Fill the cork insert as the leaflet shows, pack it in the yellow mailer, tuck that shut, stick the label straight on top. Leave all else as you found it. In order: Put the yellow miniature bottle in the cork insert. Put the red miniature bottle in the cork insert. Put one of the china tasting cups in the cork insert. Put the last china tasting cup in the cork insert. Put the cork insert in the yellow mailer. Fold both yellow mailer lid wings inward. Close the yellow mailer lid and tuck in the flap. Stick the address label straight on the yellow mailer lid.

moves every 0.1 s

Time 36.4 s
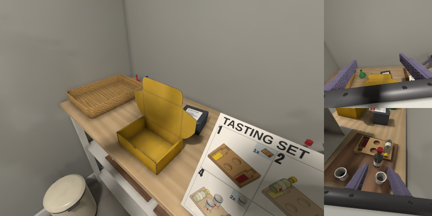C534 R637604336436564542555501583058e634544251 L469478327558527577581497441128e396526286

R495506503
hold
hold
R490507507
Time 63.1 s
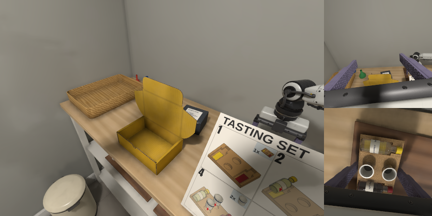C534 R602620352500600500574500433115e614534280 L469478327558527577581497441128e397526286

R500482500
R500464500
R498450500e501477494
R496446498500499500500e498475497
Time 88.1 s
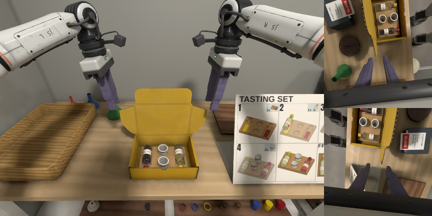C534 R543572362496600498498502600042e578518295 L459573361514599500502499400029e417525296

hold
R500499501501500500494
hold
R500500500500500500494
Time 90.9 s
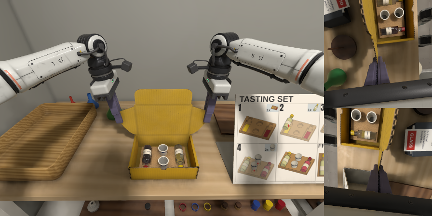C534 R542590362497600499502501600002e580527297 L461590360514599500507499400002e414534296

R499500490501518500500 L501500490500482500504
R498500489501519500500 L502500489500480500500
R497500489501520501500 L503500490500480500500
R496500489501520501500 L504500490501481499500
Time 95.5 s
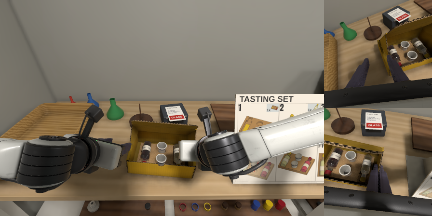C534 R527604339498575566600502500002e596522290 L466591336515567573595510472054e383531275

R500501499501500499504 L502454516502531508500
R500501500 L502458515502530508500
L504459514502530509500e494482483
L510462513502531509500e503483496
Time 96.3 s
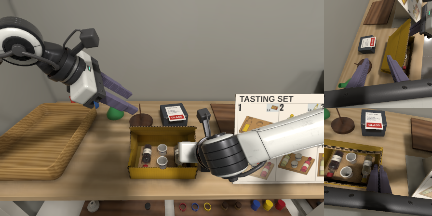C534 R527604339499574567600500500002e595522290 L481560347552573545533531411054e385516272

L554503498501519505500
L554505497501518505500
L548507495502515504500e535496524
L533514488501510503500
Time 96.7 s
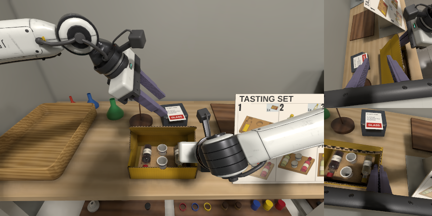C534 R527604339499574567600500500002e595522290 L503563345556576531506534406054e401515285

L516517482501505501500
L506518480
L501517482500500500500
L500518486
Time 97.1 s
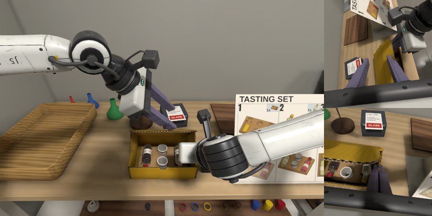C534 R527604339499574568600501501002e595522290 L508569338557577530502535406053e402515286

L500520489
L499523493
L499523497
L499521501
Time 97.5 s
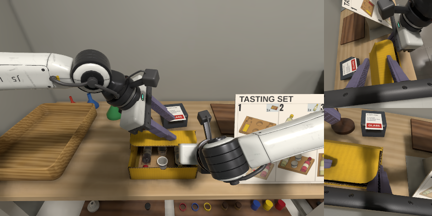C534 R527604339499573568600501501002e595522290 L508577336557576530502535406054e401518286

L499520505
L499521509
R499498500497501501514
L498511502
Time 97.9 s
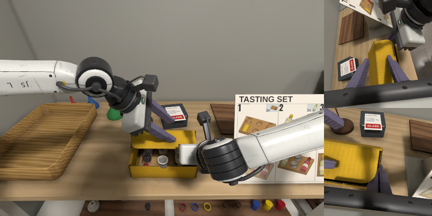C534 R527605340500573569600500500002e595523291 L508580337558576528502534406054e401520287

R498497493 L499505497
R500494483497499501500 L500504496
R505494480498498499500
R516498490499496499500
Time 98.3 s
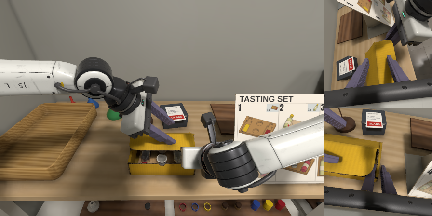C534 R528603334498574568600500502017e598521289 L508580336557577529501534406054e401519287

R520501505499493500500
R514502516500488500500e528500480
R504502522501484500500e521500484 L499501501e501497499
R498503524501482500500e519507486 Le501496499
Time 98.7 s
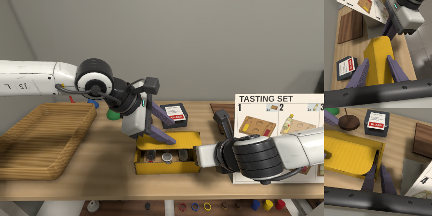C534 R533603339486573566598501520016e609522281 L508580336557577529502534406054e401519287

R498505521502484500500e516514490
R500510512501491500500e509515496
R500512505
R500508501
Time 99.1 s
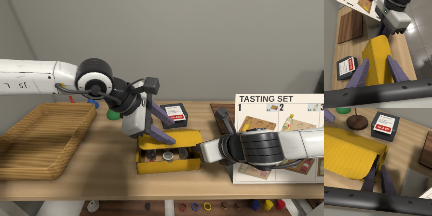C534 R532606345476573565594500534016e613527279 L508580336557577529502534406054e401518287

hold
R500502500500500500497
R500501500500500500509
hold
hold
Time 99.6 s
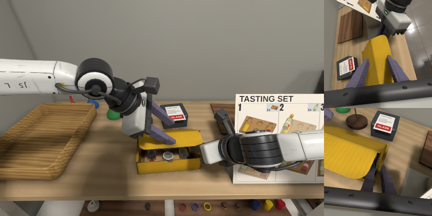C534 R532607345477572565594500534017e613527279 L508580336557577529502534406054e401518287

hold
hold
hold
hold
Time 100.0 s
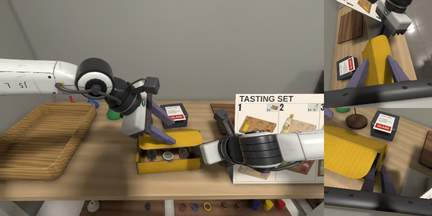C534 R532607344477573565594500534016e613527279 L508580336557577529502534406054e401518287

hold
hold
L505493505500498500500
L509486510500496500500
L511484512501495500500
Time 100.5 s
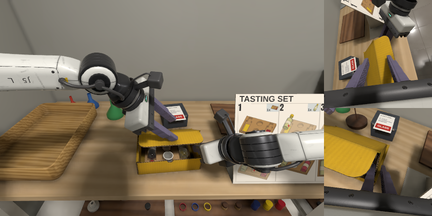C534 R532607344477573565594500534016e613527279 L510577338556577530504534406054e404517287

L510485511501495500500
L507490507
L503496502500499499500
L500500500
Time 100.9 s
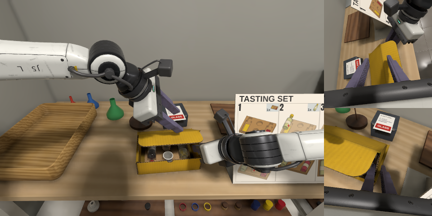C534 R532607344477573565594500534016e613527279 L513573341555577533509535407054e407514288

hold
R499500500 L500499501
R499495501501502500500 L499493506500499501500
R499490502503505501500 L498487510
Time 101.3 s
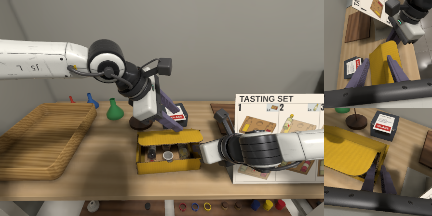C534 R532606345478572565595500533016e613527279 L512572342554577534509534407054e407514288

R499492502505508501500 L499489507
R498498503506511501500
R498500504507513501500e484509516
R498499503507512501500e481508516
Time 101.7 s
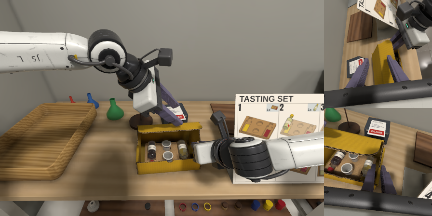C534 R532604346487566574598499518016e608530284 L512569344554577534509534407054e408513288

R499499501505507501500
hold
R500500500 L500501500
R500500500500500500495
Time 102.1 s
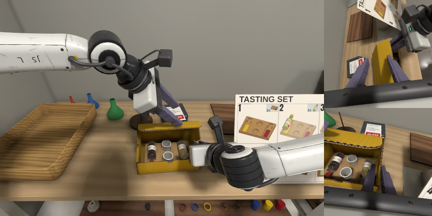C534 R531604346491563577599499511016e606532286 L512570344554577534509535407054e408513288

hold
R500500500500500500495
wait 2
R500500500500500500497
hold
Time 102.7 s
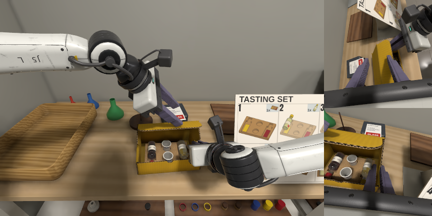C534 R531604346492563578599499511011e606532286 L512570344554577534510534407054e408513289

hold
hold
R500500500500500500497
hold
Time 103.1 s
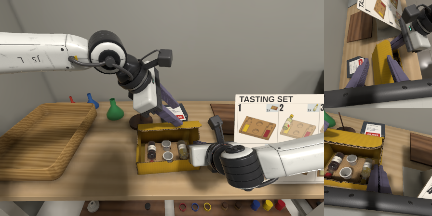C534 R531604346492563578599499511002e606532286 L512570344554577534509534407054e408513289

hold
R500500500499500500500
R500498501496500499500
R499495502493500499500
R499492502492500499500
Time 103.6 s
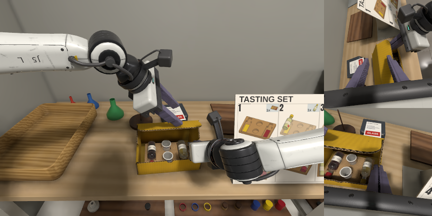C534 R531604346492567574599499511002e605529286 L512570344554577534510535407054e408513288

R499491502493500499500
R500491503493500499500
R500492503493500500511
R499494502
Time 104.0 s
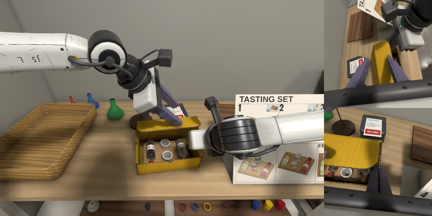C534 R531600347493576565599499511002e605525285 L512569344554577534510535407054e408513288

R500497500499500500500
hold
R500502500501500500500
R500506501505500500500e500503501
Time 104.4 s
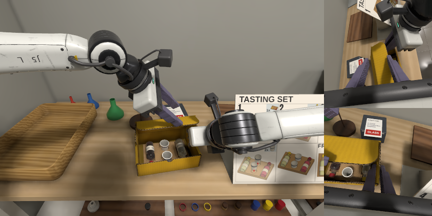C534 R531600347493576565599500512013e605524285 L512569344554577534509535407054e408513289

R501509502510500501500
R500510502512500501500
R500510501511500501500 L500500501500500500500
R499506500507500501500
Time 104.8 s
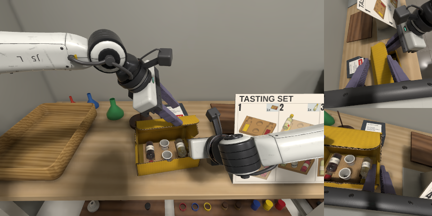C534 R531603348492565576599499512013e605530286 L512569344554577534509534407054e408513289

hold
hold
R500498504496497498504
R499495508492494497500
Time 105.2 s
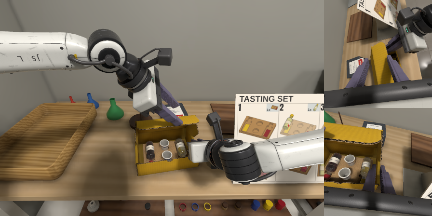C534 R531604349491565576599498513013e605530286 L512569344554577534509534406054e408513289

R498492510491493497500
R498492509491493497500e499480496
R498495505495495498500e500486497
R499498501498498500500
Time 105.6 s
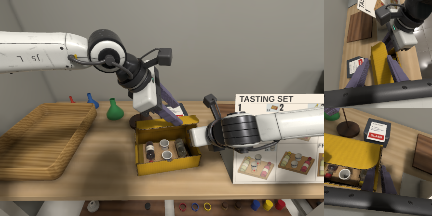C534 R530600352487573567597496523017e605523285 L512569344554577534510534406054e408513289

hold
R500500501500500500494
hold
hold
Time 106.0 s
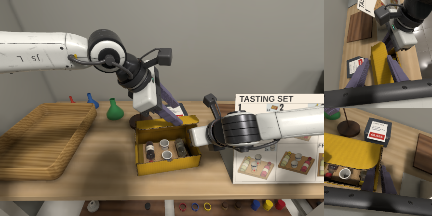C534 R530601352487573567597497523017e605523285 L512569344554577534509534406054e408513289

hold
R500500500500500500496
R500500500500500500497
R500500500500500500497
